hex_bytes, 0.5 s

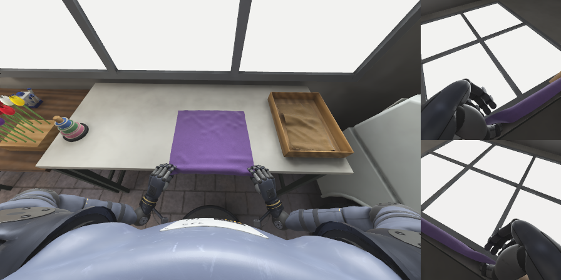R 188 630 220, -38 34 86, -14 -94 31, 20, tips 15 27 124, 21 62 126, 4 62 126, -13 63 122, -27 68 109. L -173 630 228, 43 34 83, -16 94 -30, 23, tips 15 -26 125, 20 -66 125, 4 -62 125, -13 -60 122, -28 -64 109. Base. Head 3 58. Camera 639, 0 85 53, 100 0 0

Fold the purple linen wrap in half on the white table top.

8077C780E800800800FFF7FC85880280078D80380078A802800791801800792801808840800800800800EEF7FD7A77FF80B84A8078008628027FF8767F6804878801800800800800800
